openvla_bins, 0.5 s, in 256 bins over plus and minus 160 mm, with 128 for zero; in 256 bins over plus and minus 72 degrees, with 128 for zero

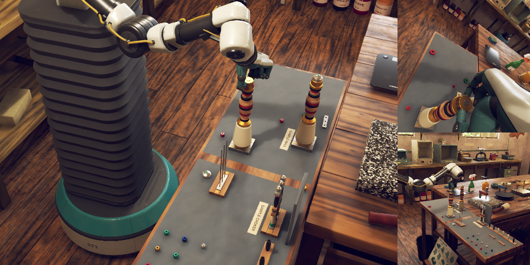R 134 -129 1334, -1 74 68, 60 -54 59, 14, tips 17 27 107, 17 66 109, 7 44 63, -10 43 56, -22 42 51. Base. Camera 1895, 1 -74 -67

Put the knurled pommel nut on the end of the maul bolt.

127 129 128 127 190 185 33 127 122 131 127 136 132 128 128 128 128 128 128 128 128 128 128 128 128
